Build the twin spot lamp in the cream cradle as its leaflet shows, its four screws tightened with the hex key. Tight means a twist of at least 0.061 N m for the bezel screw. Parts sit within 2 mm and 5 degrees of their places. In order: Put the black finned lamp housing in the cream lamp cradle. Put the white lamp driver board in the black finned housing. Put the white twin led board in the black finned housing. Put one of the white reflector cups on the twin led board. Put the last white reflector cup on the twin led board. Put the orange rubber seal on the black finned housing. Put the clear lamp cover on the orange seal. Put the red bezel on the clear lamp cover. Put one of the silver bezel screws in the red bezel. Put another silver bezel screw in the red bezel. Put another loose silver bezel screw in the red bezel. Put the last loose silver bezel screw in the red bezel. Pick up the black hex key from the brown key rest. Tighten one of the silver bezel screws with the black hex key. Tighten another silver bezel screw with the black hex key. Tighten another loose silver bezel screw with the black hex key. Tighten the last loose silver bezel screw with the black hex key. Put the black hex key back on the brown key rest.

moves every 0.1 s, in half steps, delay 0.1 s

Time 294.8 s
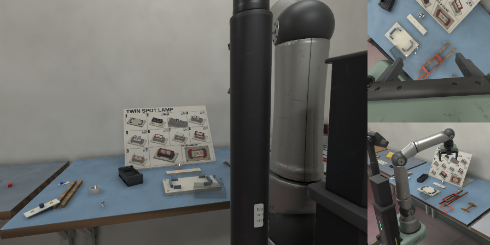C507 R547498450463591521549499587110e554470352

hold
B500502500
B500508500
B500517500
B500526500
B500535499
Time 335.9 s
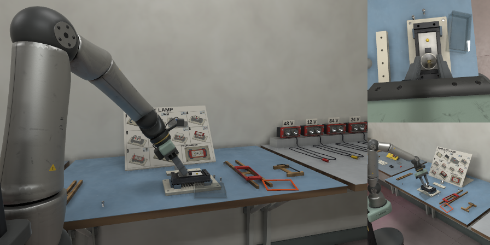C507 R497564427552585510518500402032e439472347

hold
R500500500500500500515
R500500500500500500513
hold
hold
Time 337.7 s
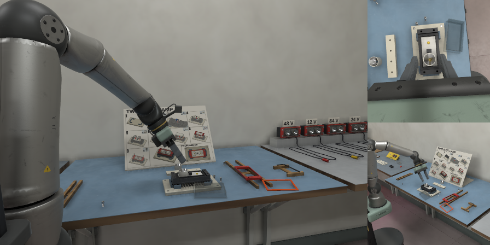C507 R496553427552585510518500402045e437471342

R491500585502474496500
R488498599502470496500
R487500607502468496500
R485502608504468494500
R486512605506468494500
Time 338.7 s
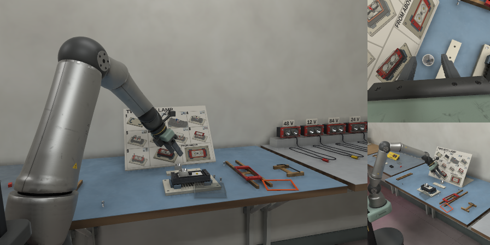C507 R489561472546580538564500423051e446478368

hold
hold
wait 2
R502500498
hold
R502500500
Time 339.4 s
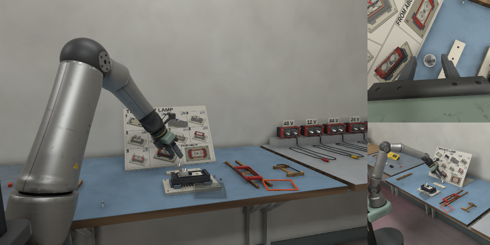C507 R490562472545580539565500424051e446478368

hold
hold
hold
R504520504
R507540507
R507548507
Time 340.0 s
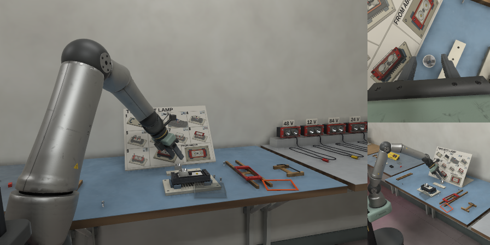C507 R490565473545580539565500424051e446479369

R504542504
R500534502
R500524500
R500512500
hold
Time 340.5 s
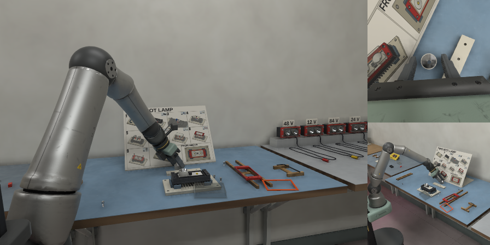C507 R491575474545580539565500424051e447482374

hold
R500500500500500500475
hold
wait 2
R500498500
R500488500500500500493
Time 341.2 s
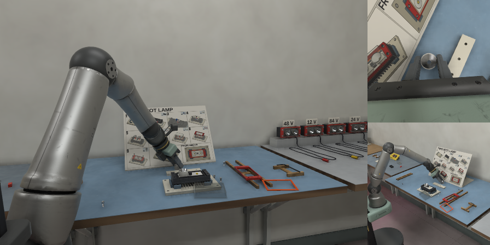C507 R491575474545580539565500424032e447482375

R500476500
R500460500
R500448500
R500450498
R500460500
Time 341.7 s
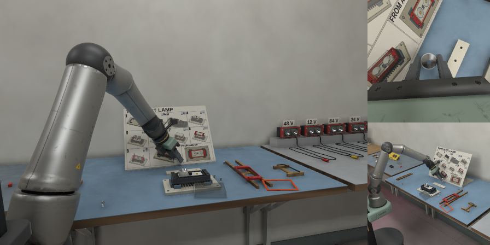C507 R491566474545580540565500424032e447480371

R502478500
R500492500
hold
hold
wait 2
R509486481500508500500
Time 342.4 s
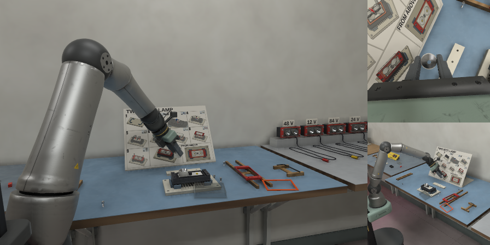C507 R491561474545580539565500424032e447479369

R519472458500518500500
R528474430500526500500
R539488409498530500500
R542494400498532500500
R542498400498534500500
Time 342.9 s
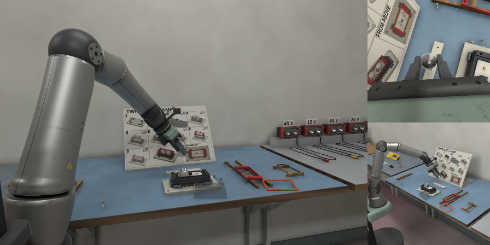C507 R497556459552580531551500414032e444475361

R542502398500534500500
R540506402500532500500
R532516419498526500500
R522522444498520500500
R512516471498512498500
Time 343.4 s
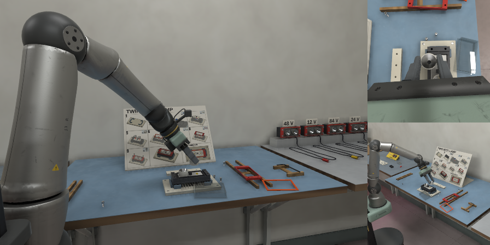C507 R508558433558580515524500403032e441472350

R503506490
R500502500500500500500
hold
hold
R500508500
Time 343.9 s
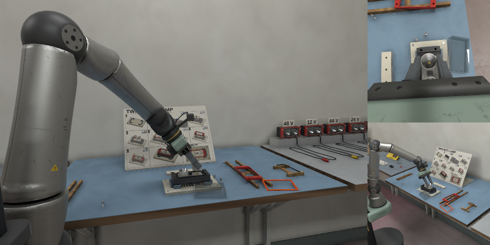C507 R510560430559580511518500402032e441472350

R500518500
R500518500
R500512500
R500510500
R500508500
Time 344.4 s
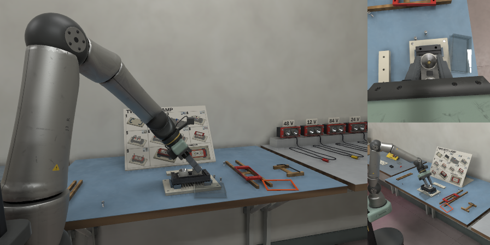C507 R510563430559580511519500402032e442473351

R500504500
hold
hold
R500502500500500500514
R500502500500500500513
hold
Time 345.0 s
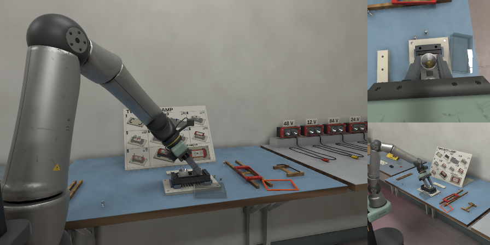C507 R510564430559580511519500402034e442473352

hold
R500488500
R500470500
R496454500
R492446499
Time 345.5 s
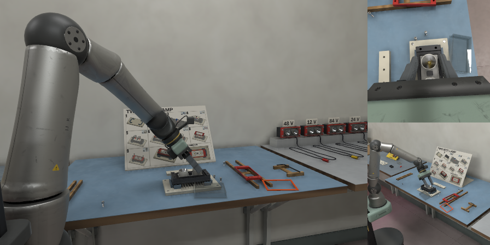C507 R510562430559580511519500402045e441472350

R490456499
R494480500
hold
R502500500
hold
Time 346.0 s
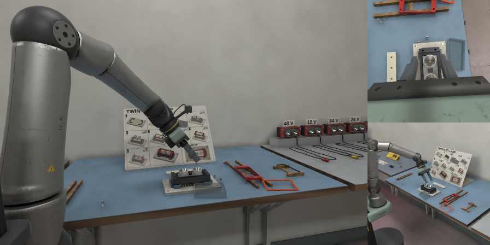C507 R508553429559580511519500402045e439472347

R514500497500502500495
R536500493500504500500
R563500487500506500500
R585500481500506498500
R595500480502508498500
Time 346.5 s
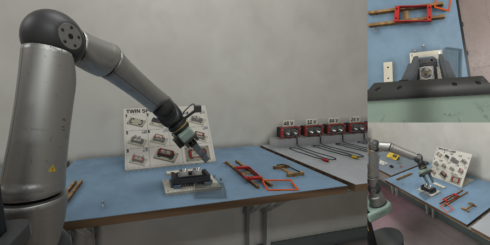C507 R518553427560580509515500401040e441472348

R597500478502508498500
R597500478500508498500
R597500478500508498500
R597500480500508498500
R597500478500508498500
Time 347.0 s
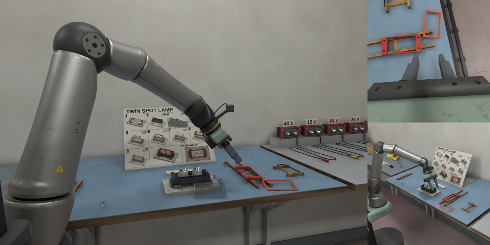C507 R545553422561579505508500400040e451475356

R597500480500508498500
R597500478502508498500
R593510481502508498500
R589528481500508498500
R569542486500506498500
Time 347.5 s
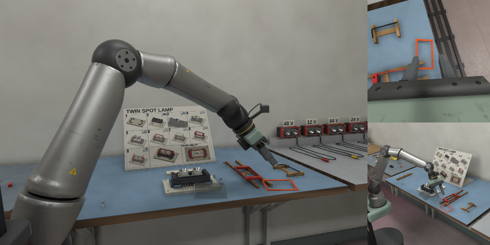C507 R572555416562578500500500400040e464481363

R539550491500506498500
R516540495
R504520500
hold
hold
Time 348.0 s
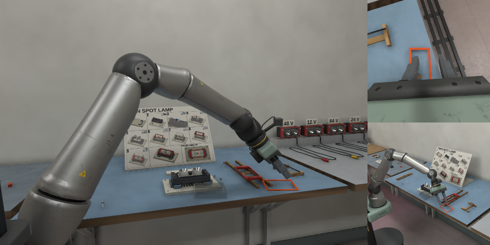C507 R579564414563578497496500400040e472487368

hold
R500522500500502500479
R500542500
R502548500500500500500
R500542498
